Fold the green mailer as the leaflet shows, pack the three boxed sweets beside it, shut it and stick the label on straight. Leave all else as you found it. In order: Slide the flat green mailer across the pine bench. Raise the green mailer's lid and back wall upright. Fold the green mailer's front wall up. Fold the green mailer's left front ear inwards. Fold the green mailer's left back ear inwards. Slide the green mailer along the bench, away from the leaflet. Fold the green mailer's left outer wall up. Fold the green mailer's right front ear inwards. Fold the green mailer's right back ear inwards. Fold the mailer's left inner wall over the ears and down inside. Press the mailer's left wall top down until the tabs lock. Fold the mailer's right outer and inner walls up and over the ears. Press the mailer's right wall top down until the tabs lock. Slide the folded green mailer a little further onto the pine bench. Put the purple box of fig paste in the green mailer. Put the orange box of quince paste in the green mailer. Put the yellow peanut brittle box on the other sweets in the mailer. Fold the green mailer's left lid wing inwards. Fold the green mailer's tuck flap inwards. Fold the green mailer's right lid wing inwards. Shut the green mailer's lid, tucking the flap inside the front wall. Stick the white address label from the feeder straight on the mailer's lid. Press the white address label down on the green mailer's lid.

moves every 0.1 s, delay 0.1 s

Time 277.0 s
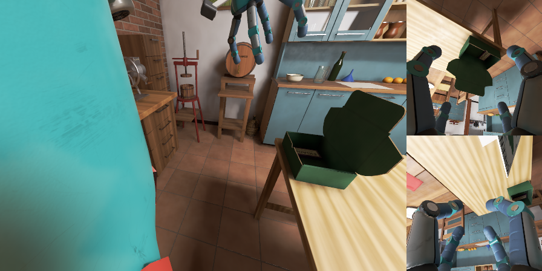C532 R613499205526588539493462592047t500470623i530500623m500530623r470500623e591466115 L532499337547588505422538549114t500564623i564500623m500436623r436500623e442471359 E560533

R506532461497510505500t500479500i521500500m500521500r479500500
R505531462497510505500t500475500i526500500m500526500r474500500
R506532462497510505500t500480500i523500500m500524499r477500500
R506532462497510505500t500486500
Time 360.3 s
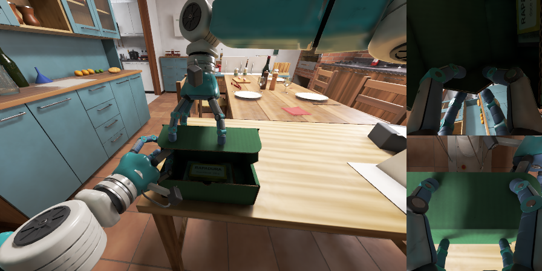C531 R498540317498595468435523572122t500432623i568500623m500568624r432500623e554488287 L475551315528510595553581476036t500525624i525500623m500475623r475500623e396544229 E505532

L498498477e495499484
L498499474e494499482
L497499476e494499482
L493498482e492497485
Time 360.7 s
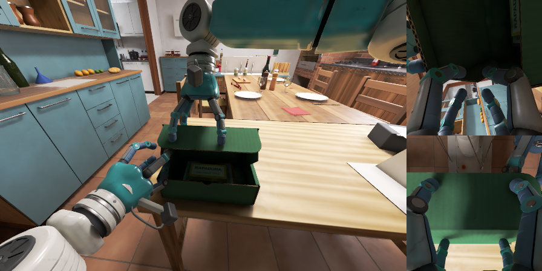C531 R498540317498595468435523572122t500432623i568500623m500568624r432500623e554488287 L474551305528510595553581476036t500525624i525500623m500475623r475500623e393543222 E505532

L478496492e480489490
L464495500e468481494
Rt500500501 L457495504e464476495
L460495505e468475495
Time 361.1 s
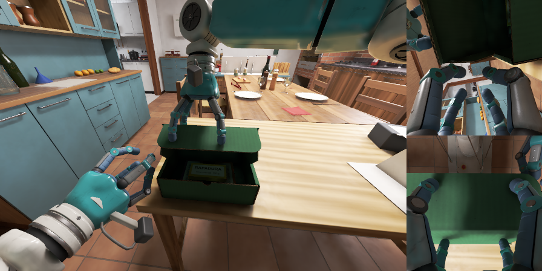C531 R498540317498595468435523572122t500432623i567500623m500568624r432500623e554488288 L465549302528510595553581476036t500525624i525500623m500475623r475500623e385539219 E505532

R500499499 L476495503
Rt500501500
L499499500
hold
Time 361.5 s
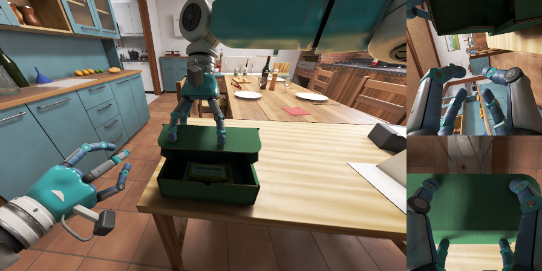C531 R498540317498595468435523572122t500432624i567500623m500568623r432500623e554488288 L454549303528511595553581475036t500525624i525500623m500475623r475500623e376532217 E505532

R500500499501500500500t500504500i494500501m500497500r505500501
R501504497506500500500t500512500i487500501m500489500r513500501
R502508494512501500500i487500500m500489500r512500500
R502509493513501499500t500509500i488500500m500488500r512500500e521506501
